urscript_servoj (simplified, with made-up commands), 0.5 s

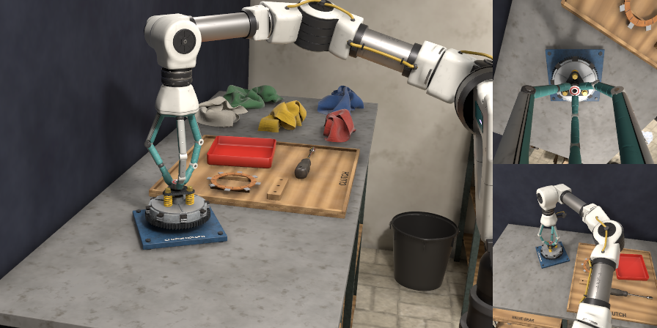R joints 115 13 -108 59 -68 88 45, 663 7 108, 0 0 -100, -100 4 0, 20, tips 0 -16 199, 14 8 199, -14 9 199. Torso joints 257. Base. Camera 274 1241 609, 18 -92 -34, -98 -20 2
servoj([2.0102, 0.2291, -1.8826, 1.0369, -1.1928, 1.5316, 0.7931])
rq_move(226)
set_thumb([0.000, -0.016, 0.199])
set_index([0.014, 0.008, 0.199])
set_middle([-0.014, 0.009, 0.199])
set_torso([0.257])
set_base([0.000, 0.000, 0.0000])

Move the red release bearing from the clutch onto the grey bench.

servoj([2.0483, 0.0682, -1.9060, 0.9436, -1.1057, 1.5440, 1.2841])
rq_move(248)
set_thumb([0.000, -0.007, 0.197])
set_index([0.003, 0.002, 0.195])
set_middle([-0.005, 0.002, 0.195])
set_torso([0.259])
